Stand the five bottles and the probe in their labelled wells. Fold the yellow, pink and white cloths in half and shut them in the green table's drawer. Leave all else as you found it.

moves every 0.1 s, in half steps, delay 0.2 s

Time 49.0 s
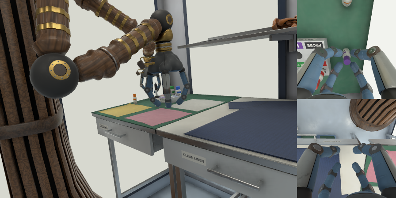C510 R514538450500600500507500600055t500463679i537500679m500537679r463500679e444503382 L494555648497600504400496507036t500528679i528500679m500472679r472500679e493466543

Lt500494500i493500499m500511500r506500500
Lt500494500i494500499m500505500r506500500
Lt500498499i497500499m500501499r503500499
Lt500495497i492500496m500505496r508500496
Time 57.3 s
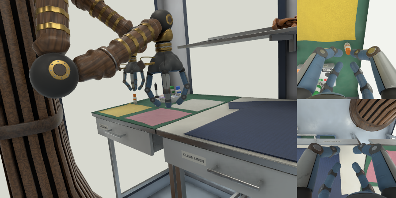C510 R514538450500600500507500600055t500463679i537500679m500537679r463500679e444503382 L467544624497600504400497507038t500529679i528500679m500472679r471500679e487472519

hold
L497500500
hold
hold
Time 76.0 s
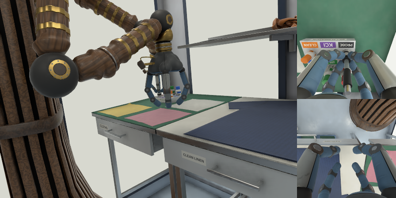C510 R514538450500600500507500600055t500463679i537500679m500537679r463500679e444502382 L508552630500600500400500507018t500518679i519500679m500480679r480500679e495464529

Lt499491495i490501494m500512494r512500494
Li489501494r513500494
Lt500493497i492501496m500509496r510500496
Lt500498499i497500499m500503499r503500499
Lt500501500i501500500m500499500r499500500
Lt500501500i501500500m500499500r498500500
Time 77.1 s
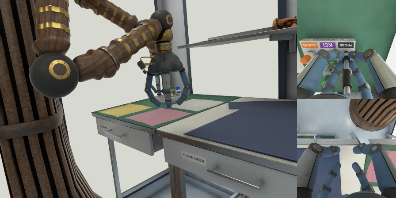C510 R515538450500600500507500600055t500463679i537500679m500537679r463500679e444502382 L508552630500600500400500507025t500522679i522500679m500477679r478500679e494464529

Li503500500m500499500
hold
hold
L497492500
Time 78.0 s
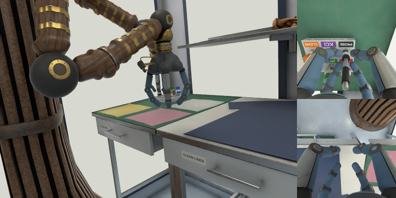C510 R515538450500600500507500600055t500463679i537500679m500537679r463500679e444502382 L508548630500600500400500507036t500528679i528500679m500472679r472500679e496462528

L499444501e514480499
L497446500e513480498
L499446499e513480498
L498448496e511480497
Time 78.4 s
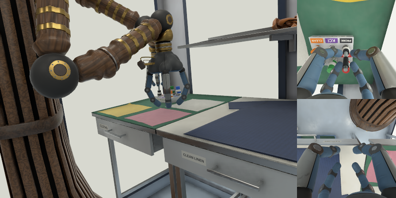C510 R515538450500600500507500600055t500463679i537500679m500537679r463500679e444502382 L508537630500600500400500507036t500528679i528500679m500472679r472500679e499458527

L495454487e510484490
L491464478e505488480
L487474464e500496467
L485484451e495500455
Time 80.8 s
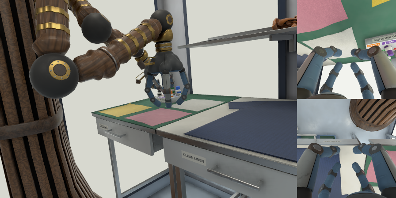C510 R515538450500600500507500600055t500463679i537500679m500537679r463500679e444502382 L520541572554582519422541547041t500530679i530500679m500470679r469500679e455465459

hold
L499500501
L501500501 B499499500
L503500503 B498499501
L503498503 B498499502
L503498503 B498499502
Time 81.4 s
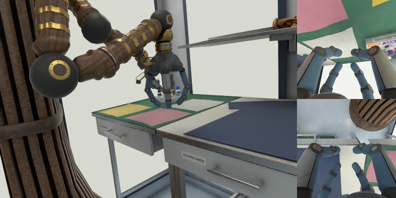C510 R514538450500600500507500600055t500463679i537500679m500537679r463500679e444502382 L520541571554582519421541547041t500530679i530500679m500470679r469500679e455465459

L504498504 B497498502
L507500504500502500500 B496498502
L507500504 B496497502
L507498504 B495497503
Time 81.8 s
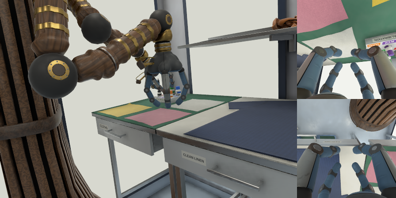C510 R514538449500600500506500600055t500463679i537500679m500537679r463500679e443502381 L520541572554582520421541546041t500530679i530500679m500470679r469500679e455466459

L509498505 B494497503
L510500507500502500500 B494497503
L512500508 B494496504
L513498507 B493496505
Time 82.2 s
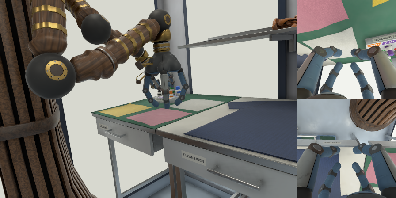C510 R512538448500600500505500600055t500463679i537500679m500537679r463500679e442502379 L520541571553582519421540546041t500530679i530500679m500470679r469500679e454466459

L516498506501502499500 B493496505
L516498506e513500509 B492496504
L516498509499502499500 B492495505
L517498508 B491495505
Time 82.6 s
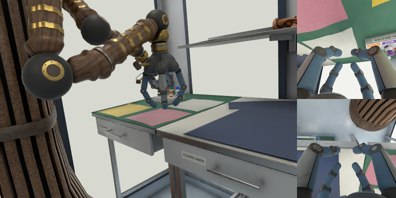C510 R510538447500600500504500600055t500463679i537500679m500537679r463500679e441503377 L520541572554582520421540547041t500530679i530500679m500470679r469500679e454467459

L519500509500502500500 B491495506
L520500508 B490495506
L520498511500502500500 B490494506
L522498509500504500500 B489494506
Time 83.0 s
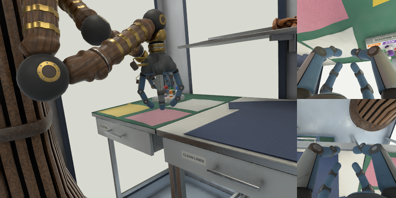C510 R508538445500600500502500600055t500463679i537500679m500537679r463500679e440503374 L520541572554582520421540546041t500530679i530500679m500470679r469500679e454467459

L523498508 B489494507
L523498510501502499500e515498516 B489493507
L525500512500504497500e516498518 B488493507
L526500510 B488493507
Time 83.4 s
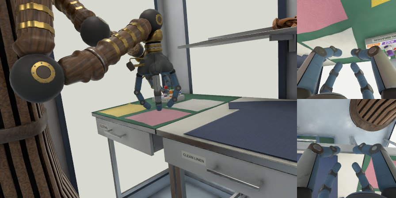C510 R505538443500600500500500600055t500463679i537500679m500537679r463500679e438503370 L520541572553582520421540546041t500530679i530500679m500470679r469500679e453468459

L526498510500502500500 B488493508
L527498512500502500500 B487493508
L527500512500504500500 B487493508
L527498512 B487492508
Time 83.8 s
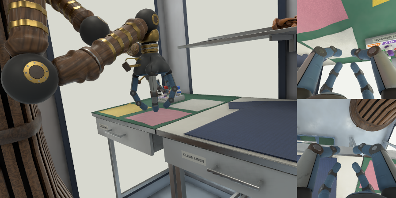C510 R501538441500600500498500600055t500463679i537500679m500537679r463500679e437502366 L520541572554582520421540546041t500530679i530500679m500470679r469500679e452468460

L529498513501504499500 B486492508
L530498512e518498522 B486492509
L527498512500502500500e521494522 B486492509
L529498513500504500500e519496523 B486492509
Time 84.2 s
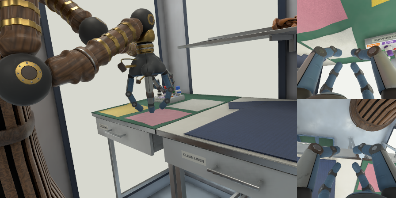C510 R498538438500600500496500600055t500463679i537500679m500537679r463500679e435502362 L520541572554582520421540547041t500530679i530500679m500470679r469500679e451468460

L532498513e516498523 B485492508
L532498513500504497500e516496523 B485491509
L532498513e515496525 B485491509
L530498512500504500500 B486491509
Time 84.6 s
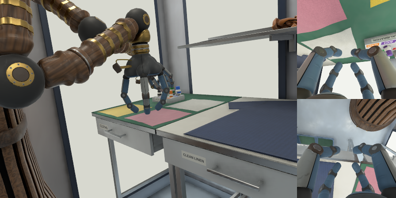C510 R494538435500600500493500600055t500463679i537500679m500537679r463500679e433503357 L520541572553582520421540546041t500530679i530500679m500470679r469500679e450467460

L532498513 B485492509
L532500513500504500500 B485492509
L532498513 B485491509
L530498514500502497500e518490525 B485491509
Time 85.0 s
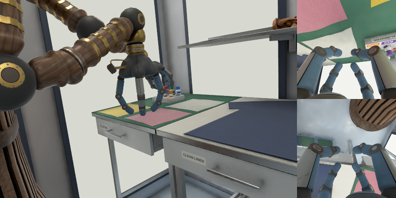C510 R490538431500600500490500600055t500463679i537500679m500537679r463500679e431502352 L520541572553582520421540546041t500530679i530500679m500470679r469500679e448467461

L533496514501504499500 B485491510
L533498511500504500500 B485491510
L532498513500504500500 B485491509
L532498513 B485492509
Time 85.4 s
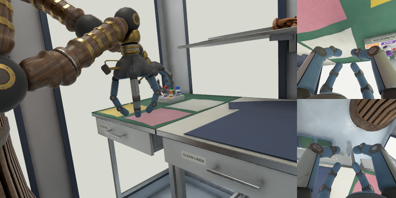C510 R486538428500600500487500599055t500463679i537500679m500537679r463500679e430502347 L519541573553582520421540546041t500530679i530500679m500470679r469500679e447465462

L532498513501504499500e515488528 B485492509
L532498513 B485491509
L530498512499502499500 B485491509
L530498512499504499500 B485491509
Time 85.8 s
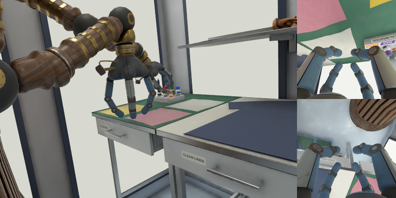C510 R482538424500600500484500599055t500463679i537500679m500537679r463500679e428502341 L519541573554582520421540546041t500530679i530500679m500470679r469500679e445463463

L532496513 B485492509
L529498513500504500500 B486492509
L529498513 B486492509
L529498513501502499500e512486528 B486492509
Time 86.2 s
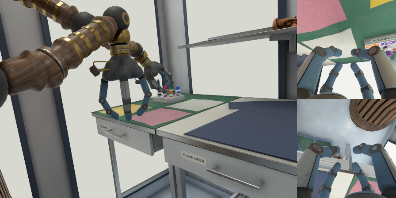C510 R479538420500600500482500598055t500463679i537500679m500537679r463500679e427502336 L519541573554582520421541546041t500530679i530500679m500470679r469500679e442461464

L530496512501504499500 B486492508
L529496510 B486492508
L526498510500502500500 B487492508
L526498510500504500500 B487493508
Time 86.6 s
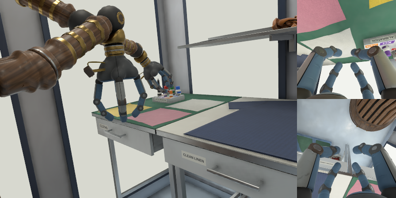C510 R475538417500600500479500598055t500463679i537500679m500537679r463500679e426502331 L519541573554582520421540546041t500530679i530500679m500470679r469500679e440459466

L527498512 B487493508
L526500510500502497500 B488493508
L523496510500502497500 B488493507
L524496509500504500500e505484532 B488493507
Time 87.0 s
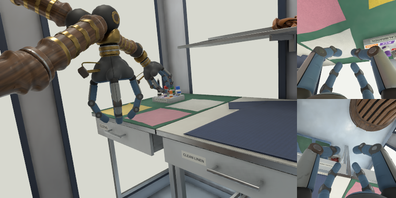C510 R472538414500600500477500597055t500463679i537500679m500537679r463500679e425502327 L518541573553582520421540546041t500530679i530500679m500470679r469500679e437457468

L522498509e505484532 B489493507
L520498508500502500500e503488530 B490494507
L520498511501502499500e501490531 B490494506
L520496511 B490495506
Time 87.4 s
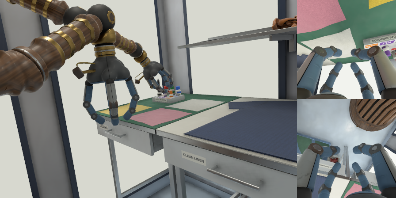C510 R470538411500600500475500597055t500463679i537500679m500537679r463500679e425502323 L518541573553582520421540546041t500530679i530500679m500470679r469500679e434455470

L517498508500502500500 B490495506
L516498506 B490495505
L516498506499502499500 B491495505
L517498505 B492495505
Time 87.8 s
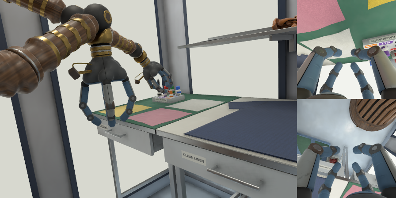C510 R468538408500600500473500596055t500463679i537500679m500537679r463500679e424502319 L518541573553582520420540545041t500530679i530500679m500470679r469500679e431453472

L516498506500502500500 B493495505
L513498507 B493496504
L512496505501502499500 B493496504
L509496505 B494497504
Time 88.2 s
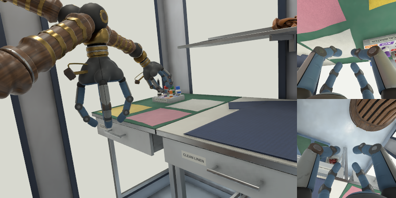C510 R466538406500600500471500596055t500463679i537500679m500537679r463500679e424502317 L518541573553582520420540545041t500530679i530500679m500470679r469500679e428451474

L509496505500502500500 B494497504
L510498504 B495497503
L506498505 B495497503
L506498503 B496498502
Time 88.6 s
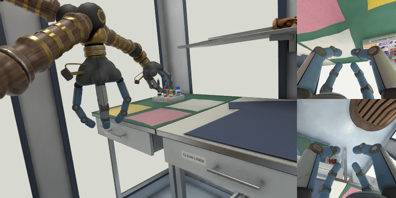C510 R465538404500600500470500596055t500463679i537500679m500537679r463500679e423502315 L518541573553582520420540545041t500530679i530500679m500470679r469500679e425450476

L504498501500502497500 B497498502
L501496501 B497498502
L501498501500500500500
B498499501
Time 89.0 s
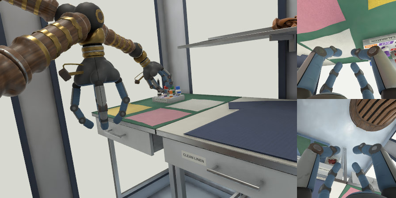C510 R464538403500600500470500595055t500463679i537500679m500537679r463500679e423502313 L518541573554582520421541545041t500530679i530500679m500470679r469500679e423449478

hold
L497498500
hold
hold
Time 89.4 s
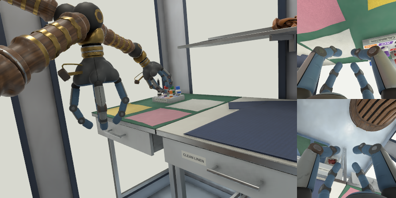C510 R464538403500600500469500595055t500463679i537500679m500537679r463500679e423502313 L517541573553582521420540545041t500530679i530500679m500470679r469500679e423449478

hold
hold
hold
Le486514512
Le481524512
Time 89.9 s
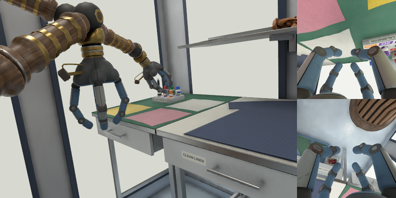C510 R464538403500600500469500595055t500463679i537500679m500537679r463500679e423502313 L518541573553582521420540545041t500530679i530500679m500470679r469500679e423449478

Le479522514
Le481518515
Le481518515
Le481518515
